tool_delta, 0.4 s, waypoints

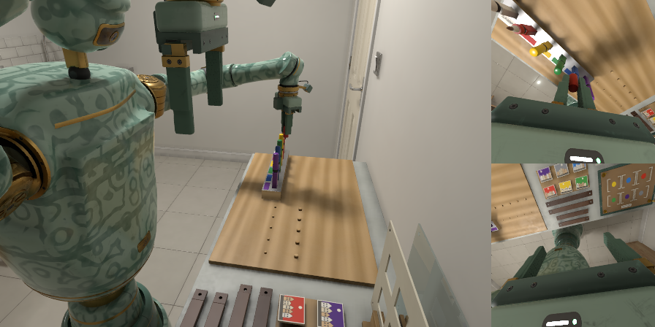R -57 113 398, 0 100 0, -20 0 -98, 110. L 137 370 1033, 0 100 -1, 33 -1 -95, 17. Base. Camera 590, 0 43 90, 100 1 0

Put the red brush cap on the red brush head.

R500500500 L542386498501500500492 B500500500
